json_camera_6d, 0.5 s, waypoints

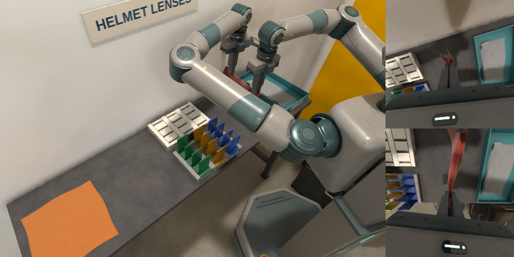R 271 -159 1002, -1 65 76, 85 -39 35, 9. L 181 -271 1097, -2 65 76, 85 -39 36, 2. Base. Camera 829, 1 -65 -76
{"right": {"position": [0.271, -0.159, 1.002], "rotation": [-0.525, -0.647, 0.553, 0.851, -0.392, 0.349], "gripper": 0.009}, "left": {"position": [0.181, -0.271, 1.097], "rotation": [-0.525, -0.650, 0.550, 0.851, -0.386, 0.356], "gripper": 0.002}, "base": [0.000, 0.000, 0.000]}

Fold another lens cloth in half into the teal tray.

{"right": {"position": [0.303, -0.186, 1.006], "rotation": [-0.514, -0.652, 0.557, 0.858, -0.382, 0.343], "gripper": 0.004}, "left": {"position": [0.210, -0.296, 1.100], "rotation": [-0.516, -0.651, 0.556, 0.857, -0.383, 0.346], "gripper": 0.001}, "base": [0.000, -0.001, 0.000]}
